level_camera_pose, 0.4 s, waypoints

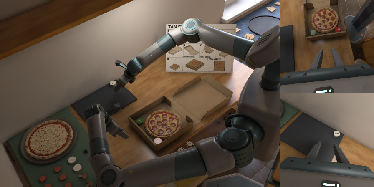R -229 1189 1246, -47 83 32, 52 -3 86, 56. L -185 1159 878, 34 91 25, 58 0 -81, 38. Base. Camera 1279, -6 71 70, 100 9 0
R443797562453583532552497586056 L454790469534591525558500419038 B500500500

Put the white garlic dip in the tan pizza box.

R430800585446571546565499576056
